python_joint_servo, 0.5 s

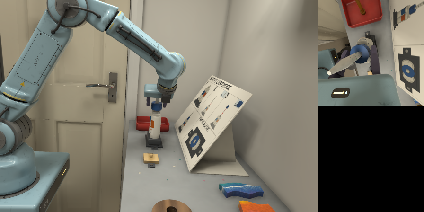R joints 0 22 8 99 19 69 60, 547 165 1009, 2 59 -81, 100 -4 -1, 52. Torso joints 426. Camera 434 -650 1222, 11 96 -26, 99 -9 9
arm.servo_j([-0.006, 0.392, 0.136, 1.724, 0.339, 1.213, 1.051])
arm.gripper.move(0.052)
torso.move(0.426)

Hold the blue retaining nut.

arm.servo_j([0.017, 0.636, 0.371, 1.341, -0.316, 1.912, 0.326])
